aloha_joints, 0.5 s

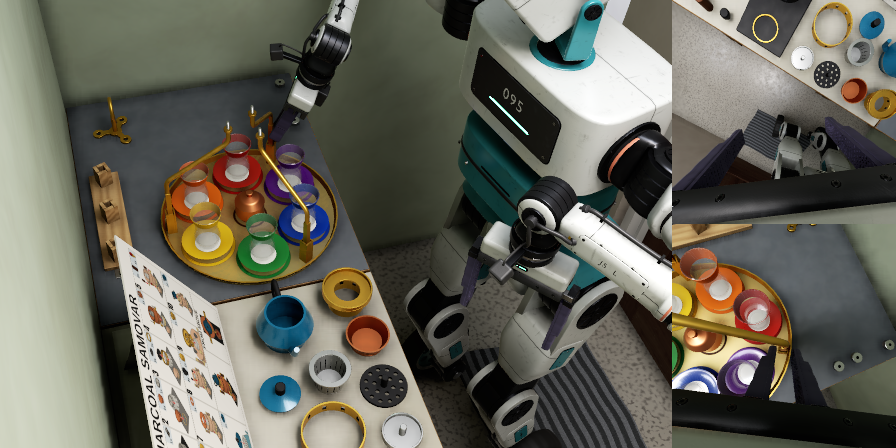R joints 90 94 -113 137 50 -76 94, 334 -430 102, 28 -27 -92, -68 -73 0, 24. L joints 107 66 -88 136 108 -97 97, 300 240 258, 0 0 -100, 43 -90 0, 128. Torso joints 387. Base. Camera 957 722 1352, -36 -53 -76, -86 51 5
[1.863, 1.149, -1.527, 2.379, 1.879, -1.698, 1.700, 1.00, 1.577, 1.647, -1.967, 2.395, 0.867, -1.322, 1.645, 0.19, 0.387, 0.000, 0.000, 0.000]

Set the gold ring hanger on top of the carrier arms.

[1.862, 1.150, -1.528, 2.379, 1.878, -1.697, 1.699, 1.00, 1.668, 1.802, -1.946, 2.307, 1.173, -1.271, 0.881, 0.19, 0.387, 0.000, 0.000, 0.000]
